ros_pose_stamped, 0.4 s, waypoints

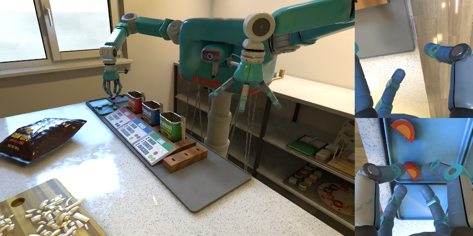R 340 -475 49, 0 1 -100, 83 55 0, 32, tips 0 -23 123, 22 0 123, 0 23 123, -22 0 123. L 391 300 209, 2 -4 -100, -92 -39 0, 40, tips 0 26 123, 95 0 110, 0 -26 123, -96 0 109. Base. Camera 976 567 449, -68 -60 -42, -67 74 2
right_pose: {position: {x: 0.3395, y: -0.4752, z: 0.0490}, orientation: {x: -0.473, y: -0.881, z: -0.003, w: 0.001}}
right_gripper: {position: 0.0317}
right_thumb: {thumb_x: 0.0000, thumb_y: -0.0226, thumb_z: 0.1230}
right_index: {index_x: 0.0223, index_y: 0.0000, index_z: 0.1227}
right_middle: {middle_x: 0.0000, middle_y: 0.0225, middle_z: 0.1233}
right_ring: {ring_x: -0.0224, ring_y: 0.0000, ring_z: 0.1229}
left_pose: {position: {x: 0.3909, y: 0.2995, z: 0.2088}, orientation: {x: 0.833, y: -0.553, z: 0.017, w: 0.012}}
left_gripper: {position: 0.0395}
left_thumb: {thumb_x: 0.0000, thumb_y: 0.0264, thumb_z: 0.1230}
left_index: {index_x: 0.0951, index_y: 0.0000, index_z: 0.1096}
left_middle: {middle_x: 0.0000, middle_y: -0.0265, middle_z: 0.1231}
left_ring: {ring_x: -0.0959, ring_y: 0.0000, ring_z: 0.1087}
base: {forward: 0.0000, left: 0.0000, turn_left: 0.000}

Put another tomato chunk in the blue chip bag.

right_pose: {position: {x: 0.3365, y: -0.4756, z: 0.0229}, orientation: {x: -0.483, y: -0.876, z: -0.001, w: 0.000}}
right_gripper: {position: 0.0321}
right_thumb: {thumb_x: 0.0000, thumb_y: -0.0228, thumb_z: 0.1229}
right_index: {index_x: 0.0218, index_y: 0.0000, index_z: 0.1229}
right_middle: {middle_x: 0.0000, middle_y: 0.0228, middle_z: 0.1232}
right_ring: {ring_x: -0.0217, ring_y: 0.0000, ring_z: 0.1230}
left_pose: {position: {x: 0.3911, y: 0.2997, z: 0.2087}, orientation: {x: 0.833, y: -0.552, z: 0.017, w: 0.012}}
left_gripper: {position: 0.0396}
left_thumb: {thumb_x: 0.0000, thumb_y: 0.0265, thumb_z: 0.1230}
left_index: {index_x: 0.0967, index_y: 0.0000, index_z: 0.1080}
left_middle: {middle_x: 0.0000, middle_y: -0.0266, middle_z: 0.1230}
left_ring: {ring_x: -0.0961, ring_y: 0.0000, ring_z: 0.1093}
